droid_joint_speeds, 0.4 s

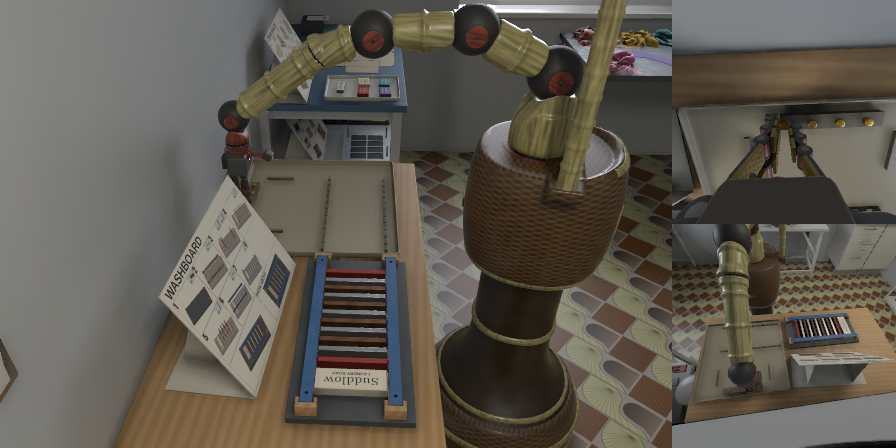R joints -12 63 19 44 0 53 -2, 802 166 45, 0 0 -100, 24 -97 0, 12. Torso joints 322. Base. Camera 154 1376 950, 24 -77 -59, -96 -29 -1

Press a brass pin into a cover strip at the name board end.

[0.00, -0.01, 0.00, 0.01, 0.00, 0.00, 0.00, 1.00, 0.000, 0.000, 0.000, 0.000]
